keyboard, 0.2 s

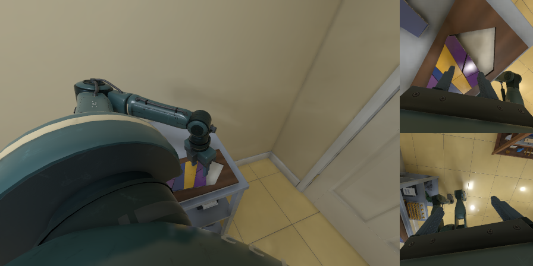R 393 206 -113, 0 100 0, 62 0 -78, 110. L -1 447 327, 0 100 0, 68 0 -74, 53. Base. Head 52 40. Camera 502, 0 64 77, 100 0 0

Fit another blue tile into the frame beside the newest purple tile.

L> a37 r4 w19 q6 z15
